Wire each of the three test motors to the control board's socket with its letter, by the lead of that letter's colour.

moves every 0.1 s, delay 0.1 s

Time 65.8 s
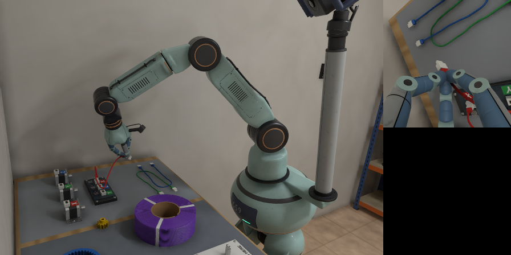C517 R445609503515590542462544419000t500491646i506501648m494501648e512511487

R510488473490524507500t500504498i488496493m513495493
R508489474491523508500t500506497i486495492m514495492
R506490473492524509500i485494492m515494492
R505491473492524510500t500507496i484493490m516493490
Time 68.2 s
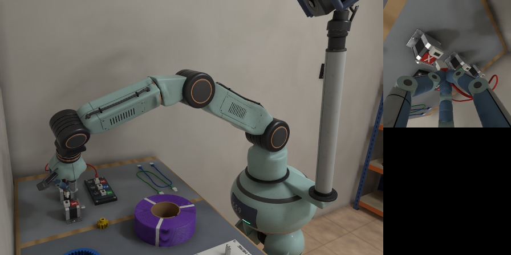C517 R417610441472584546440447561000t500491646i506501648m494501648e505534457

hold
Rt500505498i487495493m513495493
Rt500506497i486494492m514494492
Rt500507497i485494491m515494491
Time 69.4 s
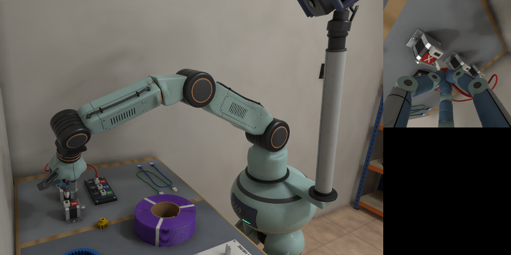C517 R417610441472584546440447560000t500491646i506501648m494501649e505534457

Rt500506497i485494492m515494492
Rt500504498i488496494m512495494
Rm512495493
Rt500505498i487495493m513495493
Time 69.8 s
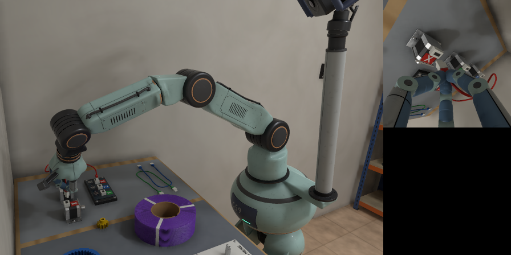C517 R417610441472584546440447560000t500491646i506501649m494501649e505534457

Rt500506497i486494492m514494492
Rt500507497i484494491m515493491
Rt500508496i483493490m517493490
Rt500506497i486495492m514495492
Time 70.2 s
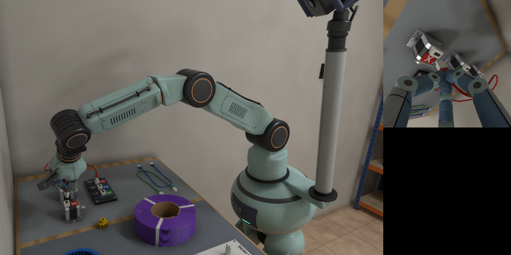C517 R417610441472584546440447560000t500491646i506501649m494501649e505534457

Rt500505498i488495493m512495493
hold
Ri487495493m513495493
Rt500506497i486494492m514494492
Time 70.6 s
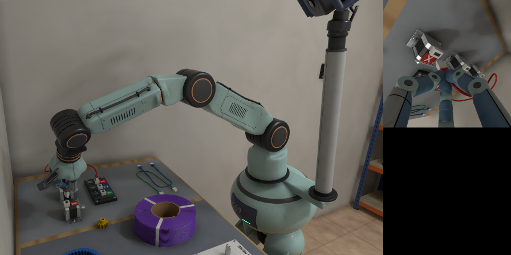C517 R417610441472584546440447560000t500491646i506501649m494501649e505534457

Rt500507496i485494491m515494491
R501500501t500508496i483493490m516493490 B501500500
R504500503t500506497i486495492m513495492 B504500500
R507500504t500505498i487495493m513495493 B508500500
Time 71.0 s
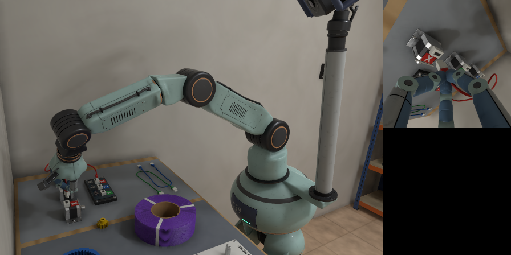C517 R417610441472584545440447560000t500491646i506501649m494501649e505534457

R508500505 B511500500
R510500506t500506497 B513500500
R511500507i485494492m515494492 B513500500
R511500507t500507496i484493491m516493491 B513501500
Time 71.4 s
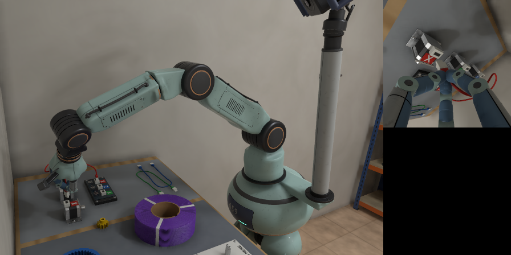C517 R417610441472584546440447560000t500491646i506501649m494501649e504529457

R511500507t500508496i483493490m517492490 B512501500
R509500505t500509496i482492489m518492489 B511500500
R507499504 B509500500
R505500503t500505498i487495493m512495493 B506500500
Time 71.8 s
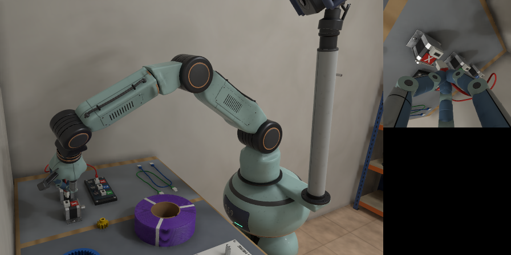C517 R417610441472584545440447560000t500491646i506501649m494501649e502523456

Rm513495493
hold
Rt500506497i486494492m514494492
Rt500507496i484493491m515493491
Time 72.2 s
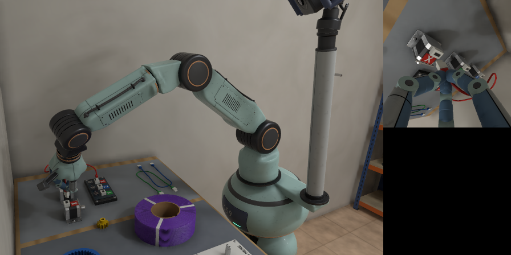C517 R417610441472584546440447560000t500491647i506501649m494501649e502522455

Rt500508496i483493490m517493490
Rt500509495i482492489m518492489
Rt500510495i481492488m519491488
Rt500507496i485494491m515493491
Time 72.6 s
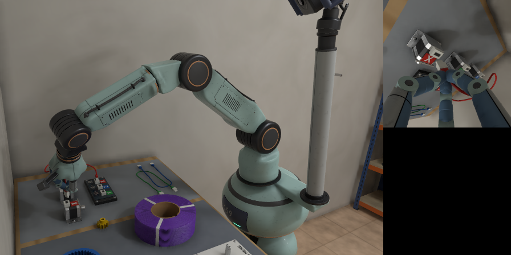C517 R417610440472584546440447560000t500491646i506501649m494501649e502522455

Rt500505498i487495493m513495493
hold
Rt500506497i486495492m514494492
Rt500507496i485494491m515494491
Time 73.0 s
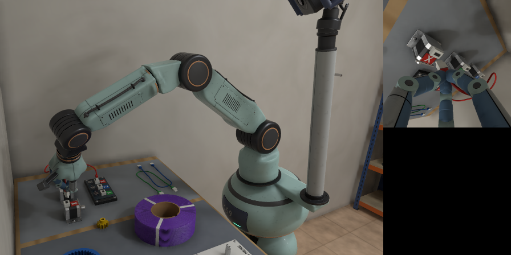C517 R417610440472584546440447560000t500491647i506501649m494501649e502522455

Rt500508496i484493491m516493491
Rt500508496i483493490m517492490
R500500500500499499500t500509496i482492489m518492489
R500499500500495496500t500510495i481491488m519491488
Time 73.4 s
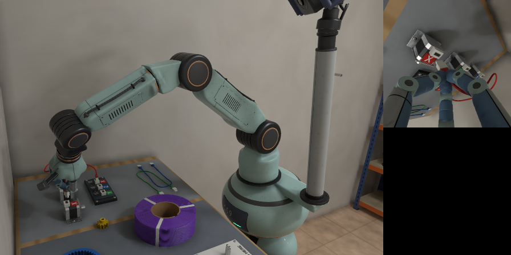C517 R417610440472584545440448560000t500491646i506501649m494501649e502522455

R500498501500490491500t500507497i484493491m516493491
R499497501499485488500t500505498i487495493m513495493
R499497501498482486500
R499496501497480485500t500506497i486494492m514494492
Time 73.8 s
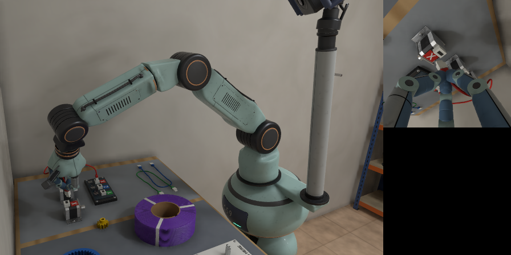C517 R417609441477589540424458549000t500491647i506501649m494501649e501522457

R499497502497480486500t500507496i484494491m515493491
R499498502497479487500t500508496i483493490m517493490
R499498501496478488500t500509495i482492489m518492489
R499498502495478488500t500510495i481492488m519491488
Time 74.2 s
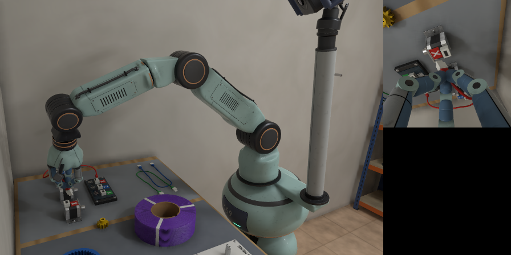C517 R417608441484594530406477523000t500491646i506501649m494501649e500521460

R499498502495478489500i480491487m520491487
R499499502495478490500t500511494i479490486m521490486
R499499501494477491500t500512493i478490485m522490485
R499499502493477492500t500513493i477489484m523489484
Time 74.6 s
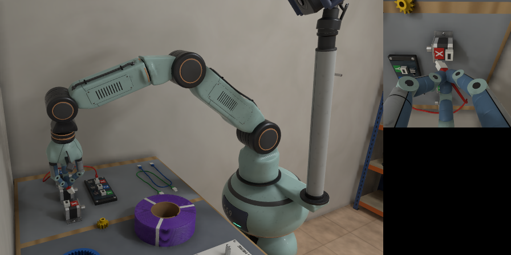C517 R417608441491598520400492496000t500491646i506501649m494501649e498521463

R499498502493477493500i476489483m524489483
R499499503493477493500t500514492i475488482m525488482
R499500502492477494500t500515491i474488481m526487481
R499500502491477495500t500516491i473487480m526487480
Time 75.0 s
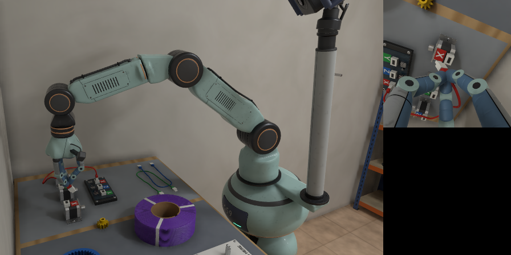C517 R416607442497600508407500463000t500492646i506501649m494501649e497521467

R499499503491477497500i472486479m527486479
R499499503491477498500t500517490i471486478m528486478
R499500502490477498500t500514492i475488482m525488482
R499501502490477499500t500510495i480491487m520491487
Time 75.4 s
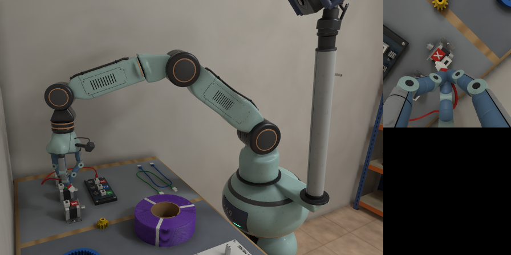C517 R416607442503600492428497430000t500492646i506501649m495501649e495522471

R499501502490477500500t500507497i484493491m516493491
R499501503490477501500t500508496i483492489m517492489
R499501503489478502500t500509495i481491488m518492488
R499502502489478503500t500510494i480491487m519491487
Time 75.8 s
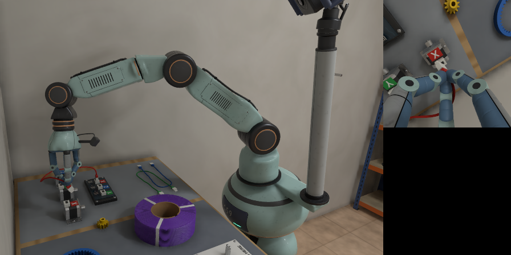C517 R416607443508597479455484412000t500491646i506501649m494501649e493523475

R499502502488478504500t500507496i484493490m516493490
R499502502488478505500t500505498i487495493m513495493
R499502502488478506500
R500502502488479507500t500506497i486494492m514494492
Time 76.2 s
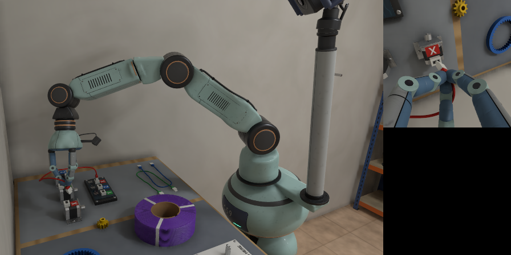C517 R415608443511593465487466407000t500491646i506501649m494501649e491524478

R500503502487480508500t500507496i485493491m515493491
R500503501487480509500t500508496i484492490m516493490
R500503501488482509500t500509495i483492489m517492489
R500503501491486508500t500508496i483492490m516493490
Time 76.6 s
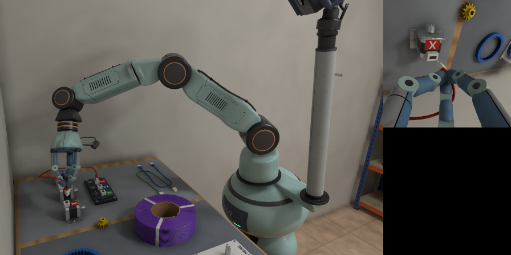C517 R415609444512587451520450416000t500491646i506501649m494501649e490525482

R499502501493490506500t500505498i487494493m513495493
R499501500496494503500
R500500500
Rt500507497i486494492m514494492
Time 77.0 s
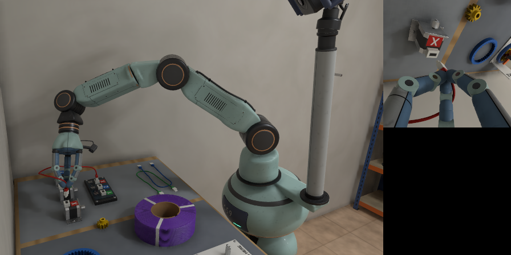C517 R415610444513583446533445424000t500491646i506501649m494501649e488526484

Rt500508496i484493491m516493491
Ri483492490m517492490
Rt500509495i482492489m518492489
Rt500510495i481491488m519491488
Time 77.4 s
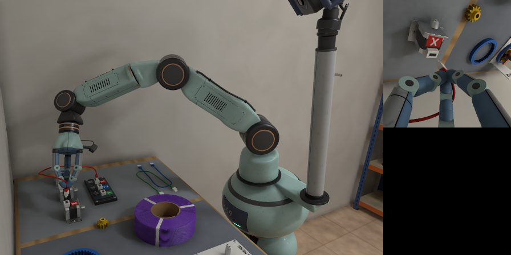C517 R415610444513583446534445424000t500491646i506501649m494501649e488526484

Rt500511494i480490487m520490487
Rt500507497i485493491m515493491
Rt500505498i487494493m513494493
hold
Rt500506497i486494492m514494492
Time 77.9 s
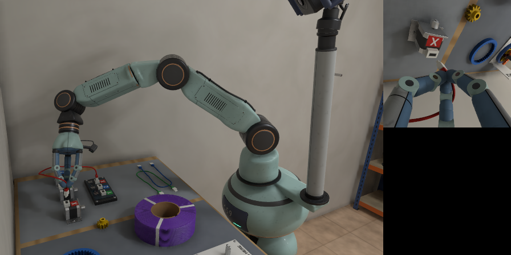C517 R415610444513583446534445424000t500491647i506501649m494501649e488526484

Rt500508496i484493491m515493491
Ri483492490m517492490
Rt500509495i482492489m518492489
Rt500510495i481491488m519491488
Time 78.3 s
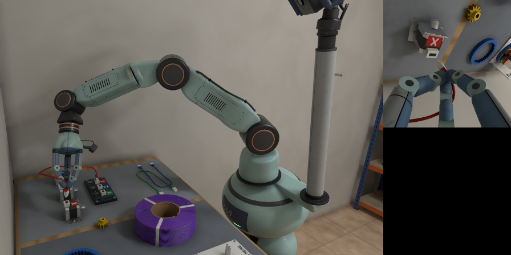C517 R415610444513583446534445424000t500491647i506502649m494501649e488526484

Rt500511494i480490487m520491487
Rt500511494i479490486m521490486
Rt500507497i485493491m515493491
Rt500505497i487494492m513494492
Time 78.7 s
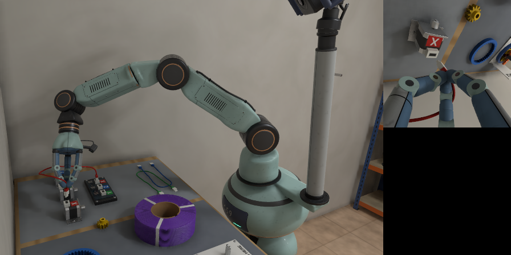C517 R415610444513583446534445424000t500492646i506501649m494501649e488526484

hold
Rt500507497i485493492m514494492
Rt500508497i484493491m516493491
Rt500509496i483492490m517493490
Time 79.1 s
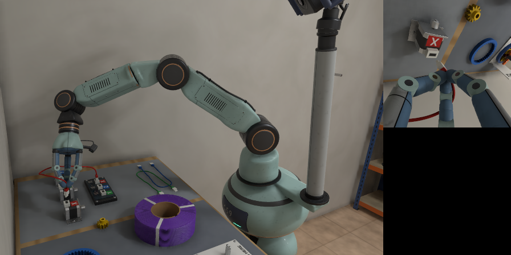C517 R415610444513583446534445424000t500491646i506501649m494501649e488526484

Rt500509495i482492489m518492489
Rt500510495i481491488m519491488
Rt500511494i480490487m520490487
Rt500512494i479490486m521490486
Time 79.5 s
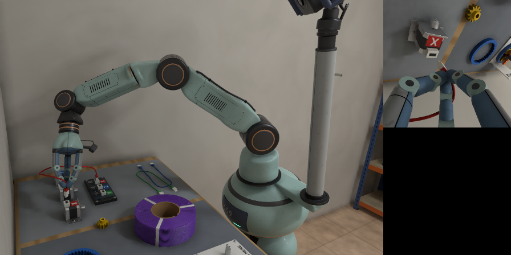C517 R415610444513583446534445424000t500492646i506502649m494501649e488526484

Rt500509496i482492489m518492489
Rt500505497i487494492m513494492
hold
Rt500506496i486493491m514493491
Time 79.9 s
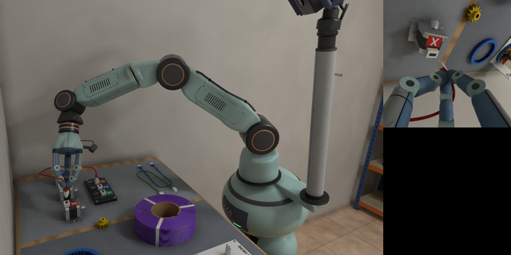C517 R415610444513583446534445424000t500492647i506502649m494501649e488526484

Rt500508497i484493491m516493491
Rt500509496i483492490m517493490
Rt500510496i482492489m518492489
R501500499t500510495i481491488m519491488 B500499500
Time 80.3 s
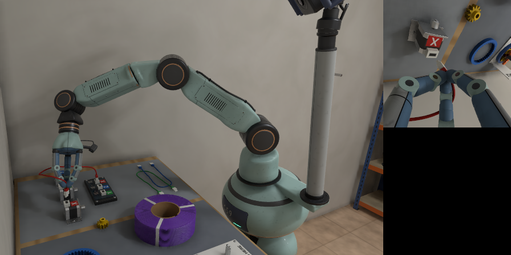C517 R415610444513583446534445424000t500491647i506501649m494501649e488526484

R502500497t500511494i480490487m520490487 B501497500
R504500495t500506497i486493492m514493492 B501494500
R505500494t500505497i487494492m513494492 B501492500
R506500493 B502490500
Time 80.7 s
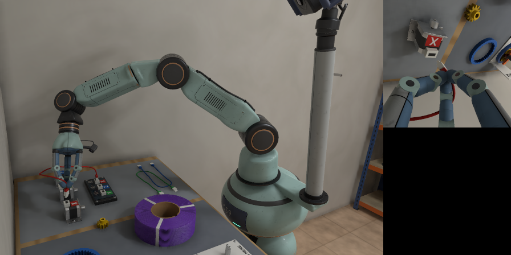C517 R416610443513583446534445424000t500492646i506502649m494502649e488526484

R507500492t500507497i486493492m514493492 B502488500
R508501491t500508497i484493491m516493491 B502487500
R509500490t500509496i483492490m517492490 B503486500
R511499489t500509495i482491489m518492489 B503485500
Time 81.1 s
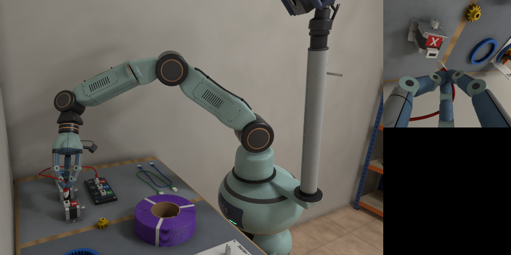C517 R415610444513583446533445424000t500491647i506502649m494501649e487523487

R510500489t500510495i481490488m519491488 B503485501
R509500490t500511494i480490487m520490487 B503485501
R510500489t500510495i481490488m519491488 B503485500
R509501490t500506497i487494492m513494492 B502486500
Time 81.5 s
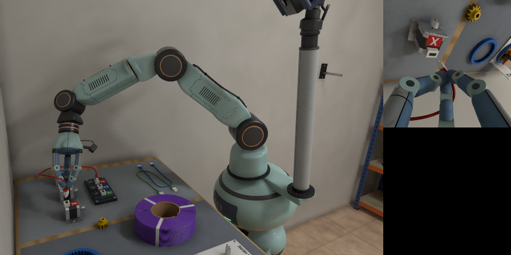C517 R415610444513583446534445424000t500492646i506502649m494502649e485520489

R508500490t500505497 B502488500
R507499492t500506497i486494492m514494492 B502490500
R506500493t500507496i485493491m515493491 B502491500
R505500495t500508496i484492490m516492490 B501493500
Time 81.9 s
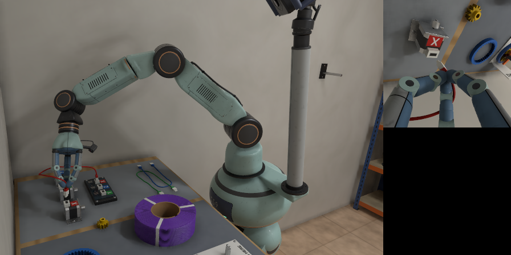C517 R415610444513583446534445424000t500491646i506502649m494502649e484518492

R503500497t500509495i483492489m517492489 B501495500
Rt500510495i482491488m518491488
R500500499i481490488m519491488
Rt500506497i486493492m514493492
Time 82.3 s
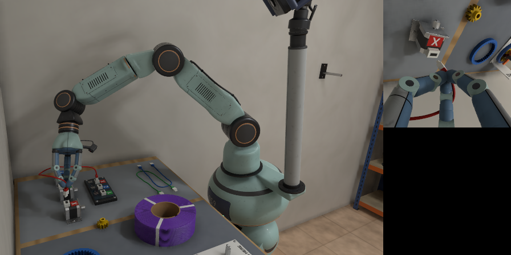C517 R415610444513583446534445424000t500492646i506502649m494502649e483517493

Ri487494493m513494493
Ri487494492
R500500500i486493492m514493492
Rt500508497i484492491m516493491
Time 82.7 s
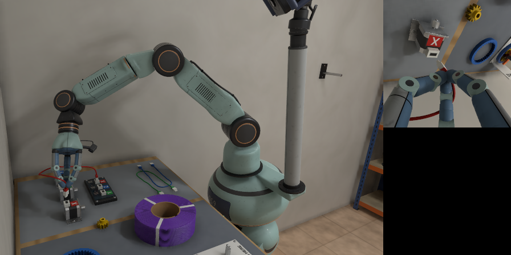C517 R415610444513583446534445424000t500492646i506502649m494502649e483517493

Rt500508496i483492490m517492490
Rt500509496i482491489m518491489
Rt500510495i481491488m519491488
Rt500511494i480490487m520490487
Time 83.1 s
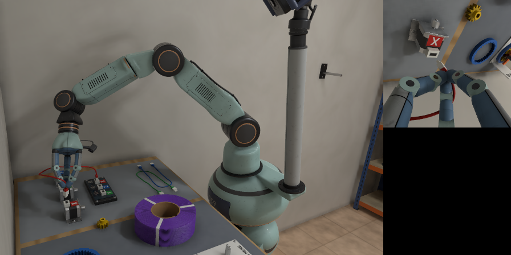C517 R415610444513583446534445424000t500492647i506502650m494502649e483517493

Rt500512494i479489486m521490486
Rt500512493i478489485m522489485
Rt500508496i483492490m517492490
Rt500505497i487494492m513494492
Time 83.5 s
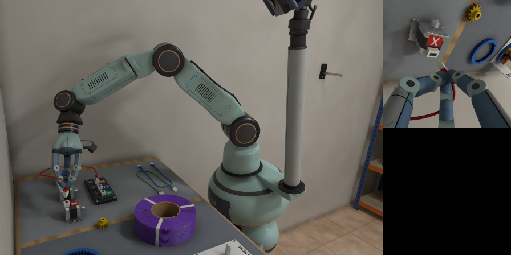C517 R415610444513583446534445424000t500492646i506502649m494502649e483517493

hold
Rt500506497i486493491m514493491
Rt500508496i484492490m516493490
Rt500509496i483492490m517492490
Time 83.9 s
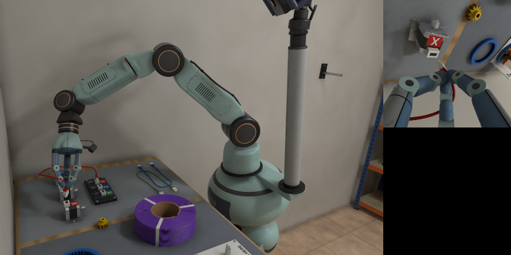C517 R415610444513583446534445424000t500491646i506502649m494502649e483517493

Rt500509495i482491489m518492489
Rt500510495i481491488m519491488
Rt500511494i480490487m520490487
Rt500507496i484492490m516493490
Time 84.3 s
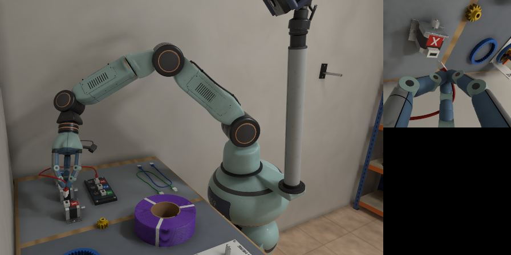C517 R415610444513583446534445424000t500492646i506502649m494502649e483517493

Rt500505497i487494492m513494492
hold
Rt500507497i486493492m514494492
Ri485493491m515493491
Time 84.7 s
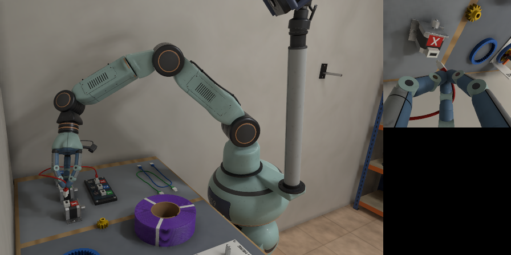C517 R415610444513583446534445424000t500491646i506502649m494501649e483517493

Rt500509496i484492490m516492490
R499501500500495500500i482491489m518492489
R497503500500488499500t500510495m518491489
R496504499500484499500t500506498i487494493m513494493
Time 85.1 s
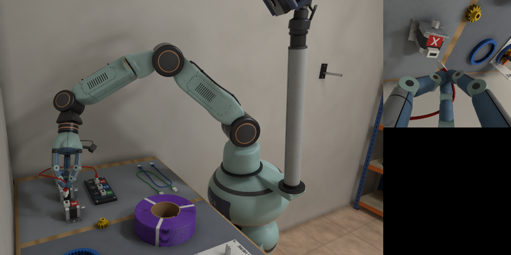C517 R415610444515583446536445425000t500492646i506502649m494501649e482518493

R497503499501484499500t500506497
R498502499501484499500i486494492m514494492
R498502499500484498500t500507496i485493491m515493491
R498503499500484498500t500508496i484492490m516492490
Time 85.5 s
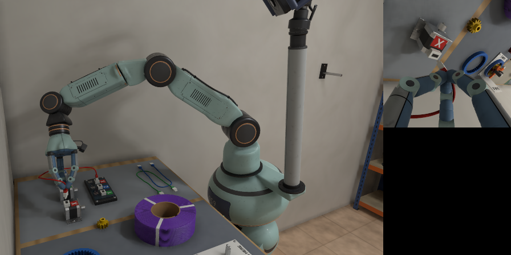C517 R414611444528583452552445435000t500492647i506502649m494502649e476527491

R498503499500484499500i483491489m517492489
R499502499500484499500t500509495i482491488m518491488
R499503499500484499500t500510495i481490488m519491488
R498504499500484499500t500509496i482491489m518492489
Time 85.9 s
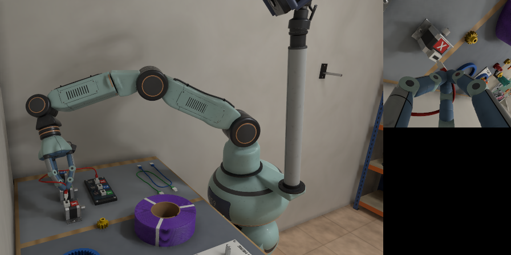C517 R414612444541583461565444449000t500492646i506502649m494502649e470539489

R498504498500485499500t500505497i487494492m513494492
R499503499501490499500
Rt500506497i486493492m514494492
Rt500507497i485493491m515493491
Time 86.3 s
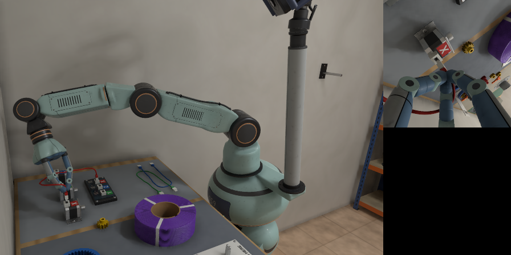C517 R413614443549582471573443463000t500491646i506502649m494502649e466552486

Rt500508496i484492490m516492490
Rt500509495i483492489m517492489
Rt500510495i482491488m518491488
Rt500507497i485493491m516493491
